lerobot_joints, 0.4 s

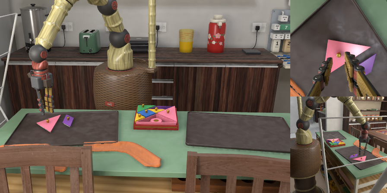R joints 12 27 24 88 0 41 -91, 624 -125 86, -1 0 -100, -98 19 1, 30. Torso joints 215. Base. Camera 1719 811 675, -87 -33 -36, -36 93 0
{"j1.pos": 12.1, "j2.pos": 27.1, "j3.pos": 24.0, "j4.pos": 88.3, "j5.pos": 0.4, "j6.pos": 40.7, "j7.pos": -91.3, "grip.pos": 23, "t1.pos": 214.6, "forward.pos": 0.0, "left.pos": 0.0, "turn_left.pos": 0.0}

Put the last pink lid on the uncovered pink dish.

{"j1.pos": 12.2, "j2.pos": 29.1, "j3.pos": 25.2, "j4.pos": 87.7, "j5.pos": 0.5, "j6.pos": 38.2, "j7.pos": -91.4, "grip.pos": 23, "t1.pos": 214.5, "forward.pos": 0.0, "left.pos": 0.0, "turn_left.pos": 0.0}
